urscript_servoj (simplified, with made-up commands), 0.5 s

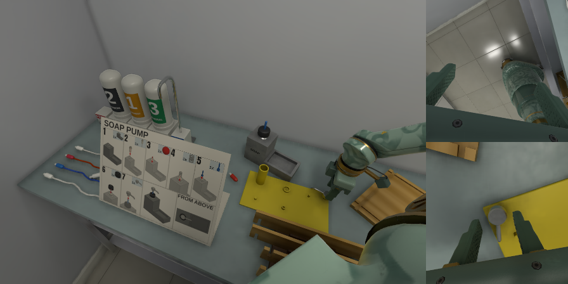R joints 16 93 -65 99 -108 44 146, 230 -553 56, 0 0 -100, -54 84 0, 44. L joints 94 62 -79 90 137 -128 75, 471 392 360, 0 0 -100, 0 -100 0, 110. Torso joints 456. Base. Camera 103 -39 655, 61 -34 -72, -49 -87 0
right: servoj([0.2706, 1.6305, -1.1296, 1.7336, -1.8868, 0.7763, 2.5446])
right: rq_move(153)
left: servoj([1.6401, 1.0750, -1.3742, 1.5767, 2.3851, -2.2401, 1.3062])
left: rq_move(0)
set_torso([0.456])
set_base([0.000, 0.000, 0.0000])

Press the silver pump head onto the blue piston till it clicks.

right: servoj([0.2578, 1.5664, -1.1373, 1.6746, -1.9125, 0.7563, 2.5522])
set_base([0.000, 0.000, -0.0004])
